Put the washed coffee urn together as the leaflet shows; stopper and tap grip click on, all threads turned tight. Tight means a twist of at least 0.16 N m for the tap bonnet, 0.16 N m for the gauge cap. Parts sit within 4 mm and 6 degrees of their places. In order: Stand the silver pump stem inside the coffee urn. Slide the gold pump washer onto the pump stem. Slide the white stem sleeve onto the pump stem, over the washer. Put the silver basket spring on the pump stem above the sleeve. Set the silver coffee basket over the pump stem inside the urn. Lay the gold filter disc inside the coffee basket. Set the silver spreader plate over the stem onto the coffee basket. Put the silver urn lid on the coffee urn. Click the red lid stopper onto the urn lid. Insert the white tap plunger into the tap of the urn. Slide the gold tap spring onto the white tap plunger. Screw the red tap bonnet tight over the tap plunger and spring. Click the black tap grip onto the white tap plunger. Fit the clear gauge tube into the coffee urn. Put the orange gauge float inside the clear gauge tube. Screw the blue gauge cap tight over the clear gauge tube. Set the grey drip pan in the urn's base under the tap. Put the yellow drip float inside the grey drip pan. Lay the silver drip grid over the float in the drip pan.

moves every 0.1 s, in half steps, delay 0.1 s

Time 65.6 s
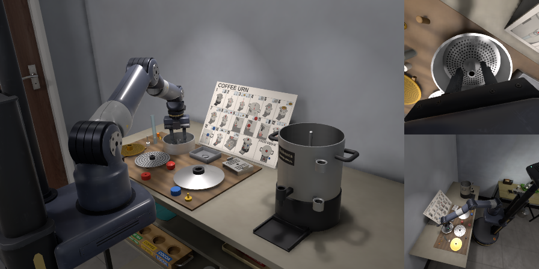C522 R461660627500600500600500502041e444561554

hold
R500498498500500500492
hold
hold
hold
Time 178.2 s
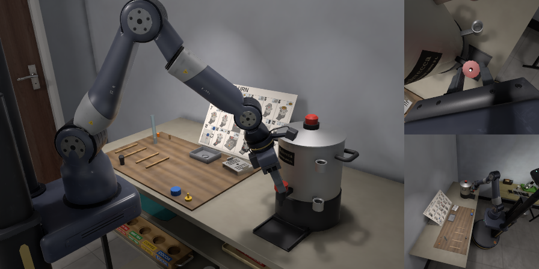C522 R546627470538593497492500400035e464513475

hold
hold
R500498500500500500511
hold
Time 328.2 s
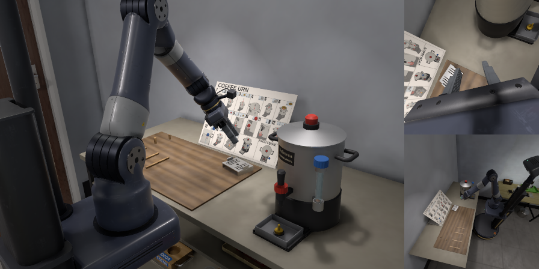C522 R520620542552585493484502401048e464511491

R497518579501536504500
R495516573501536506500
R493516570501538506500
R494514559501538506500
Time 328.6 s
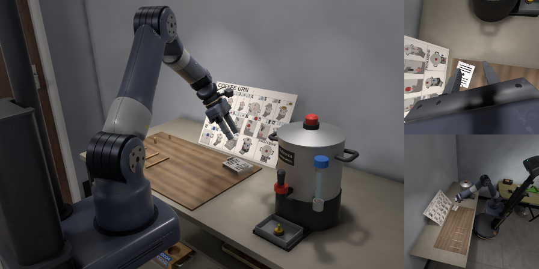C522 R518624559544587480456501410048e467523507

R496512544503536505500
R496512534503536503500
R495514530501536504500
R496526540501532504500
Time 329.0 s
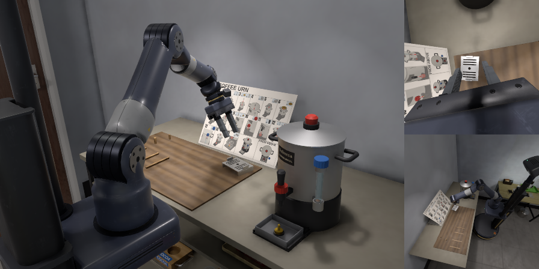C522 R517626567536589471436500423048e469531514

R497550556503526503500
R495574557502520501500
R496588540502516501500
R499580521504514501500
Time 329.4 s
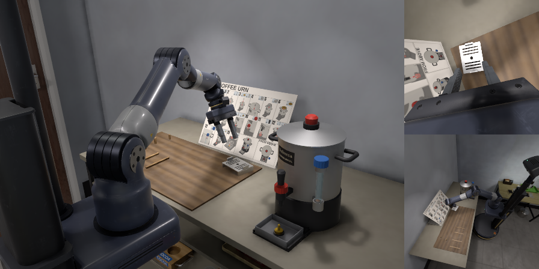C522 R516639579527590465423499437048e472550525

R499560506504510499500
R500540500502506500500
R500516498
hold
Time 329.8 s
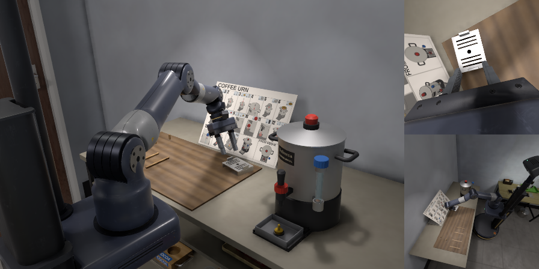C522 R516651580525590465418500442048e474562529

hold
hold
hold
R501496496
hold
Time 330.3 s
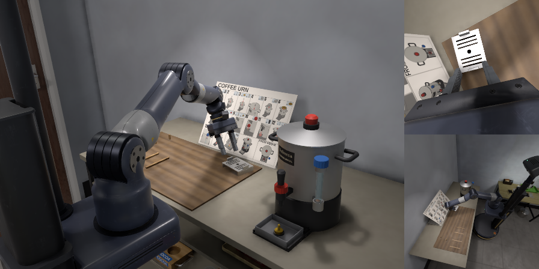C522 R516651580525590465419500442048e474562529

hold
hold
R501516496500502502500
R501534494
R501534496
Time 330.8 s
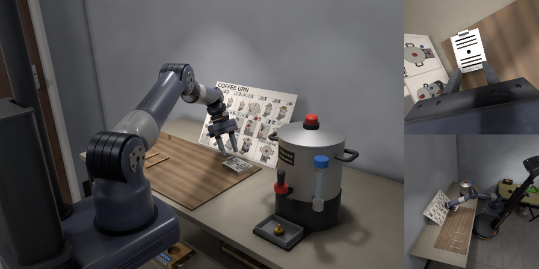C522 R516654580524591465418499443048e474563529

R500522498502500500500
R500512498
hold
hold
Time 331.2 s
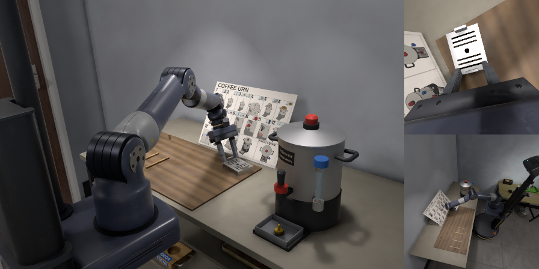C522 R516658580524591465418500443048e475566530

R500498498500502500460
R500498498500502500460
R501498498500500500460
hold
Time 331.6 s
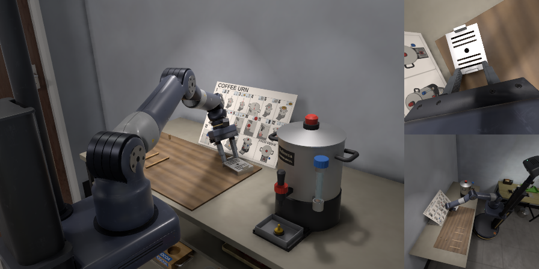C522 R516658580524591465418500443048e475566530

hold
hold
R500498498500500500460
hold
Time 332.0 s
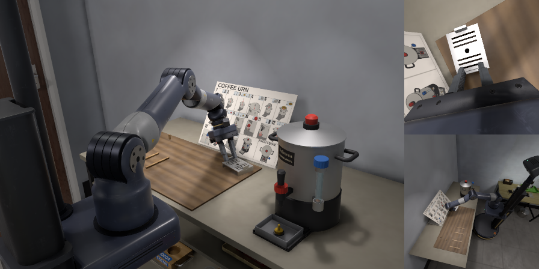C522 R516658580524591465418500443028e475566530

hold
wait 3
R499468496
R500442490
R497448455502498500500
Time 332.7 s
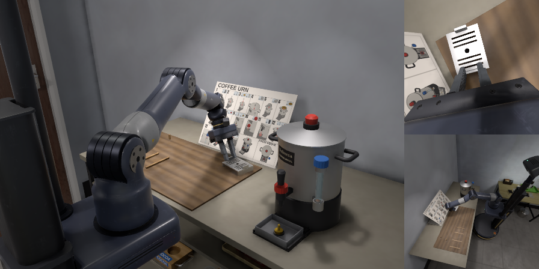C522 R516654580524591465418500443027e474561529

R493474415500494500500
R493486395500494500500
R492492391500494500500
R491494389498494500500
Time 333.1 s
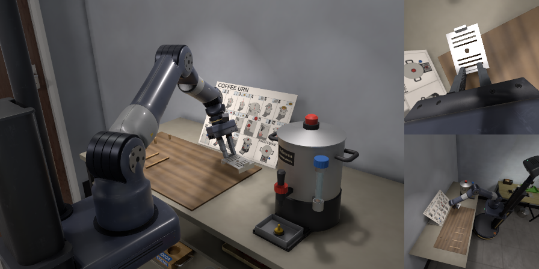C522 R515649562526591467420501440027e474541519

R492494393498494500500
R495494390498494500500
R498492391500494502500
R504492392500494500500
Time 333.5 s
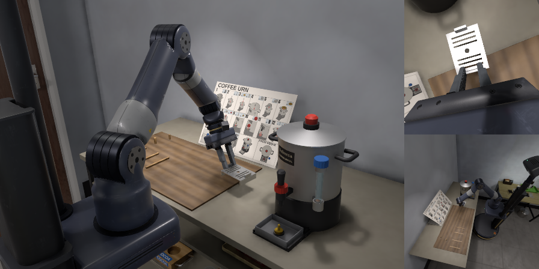C522 R514648542527591468423500437027e474531511

R509494393500494500500
R513494396498494500500
R517492395498494500500
R522494396500494500500
